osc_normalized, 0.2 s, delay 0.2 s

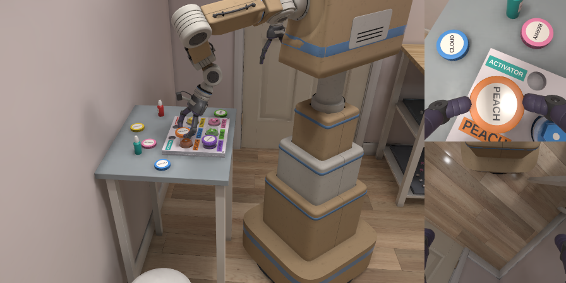R 360 -23 938, -2 0 -100, 0 100 0, 126, tips 0 -74 146, 0 74 147. L 150 572 851, 11 49 -86, 98 -22 0, 49, tips 0 34 134, 0 -31 134. Base. Camera -885 1088 1559, 71 -44 -54, -54 -84 -2

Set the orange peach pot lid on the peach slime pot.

[-0.003, 0.001, 0.001, 0.000, 0.000, 0.000, -1.00, 0.000, 0.000, 0.000, 0.000, 0.000, 0.000, -0.002, 0.001, -0.002, 0.000, 0.000, 0.000, 0.46, 0.000, 0.000, 0.000, 0.000, 0.000, 0.000, 0.000, 0.000, 0.000]
